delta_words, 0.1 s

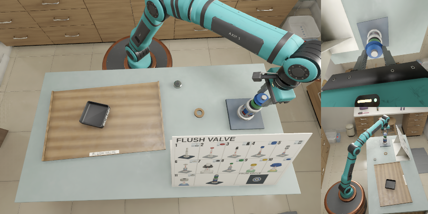R 367 623 277, 0 100 0, -8 0 100, 43. Base. Camera 1688, -3 93 37, 100 3 0

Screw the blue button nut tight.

R away 1 cw 39 close 11 B500500500
